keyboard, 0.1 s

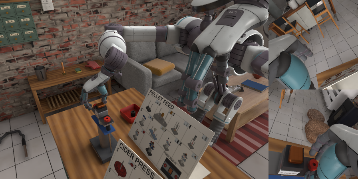R -203 545 790, 0 100 0, -98 0 -19, 41, tips 22 28 154, 33 90 154, 9 88 154. L 150 217 368, 0 100 0, 76 0 65, 119, tips 21 14 152, 30 -130 154, 6 -130 154. Base. Camera 793, -2 51 86, 100 3 0

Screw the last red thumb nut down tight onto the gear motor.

R> q8 x1
